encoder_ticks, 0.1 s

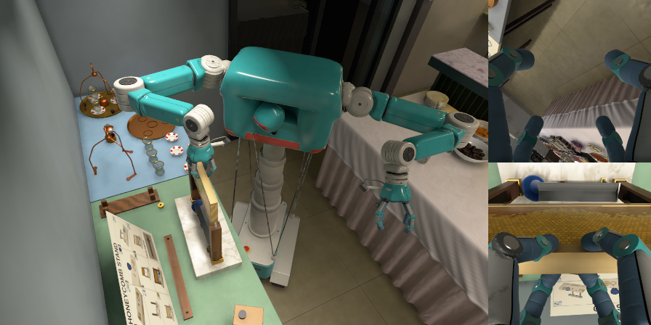R joints 80 57 -62 118 94 -95 86, 394 -189 378, 3 -1 -100, 99 -14 3, 29, tips 0 -22 122, 23 0 123, 0 21 122, -21 0 122. L joints 25 89 -17 133 -119 84 -92, 419 430 382, 53 22 -82, -64 -54 -55, 82, tips 0 48 123, 48 0 123, 0 -47 123, -48 0 123. Torso joints 496. Base. Camera 1057 110 1160, -68 -16 -71, -27 96 4
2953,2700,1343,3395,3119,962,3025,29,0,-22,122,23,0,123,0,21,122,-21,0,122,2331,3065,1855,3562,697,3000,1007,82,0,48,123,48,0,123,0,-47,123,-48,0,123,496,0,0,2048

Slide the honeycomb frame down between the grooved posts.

2925,2695,1327,3404,3084,982,3028,15,0,6,105,-20,1,85,1,-21,84,19,1,89,2328,3067,1857,3563,698,2998,1008,82,0,48,123,49,0,123,0,-48,123,-48,0,123,496,0,0,2048
